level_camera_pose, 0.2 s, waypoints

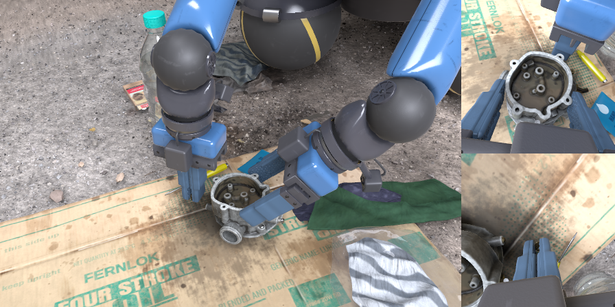R -98 464 506, -8 100 3, -93 -9 36, 6. L -1 432 456, -76 64 13, 16 0 99, 76. Camera 491, -5 62 79, 100 9 0
R475616377492600503407491536006 L500608364424564513516500599076

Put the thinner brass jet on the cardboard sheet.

R475617377492600503407491536000 L500608364424564513517500599066
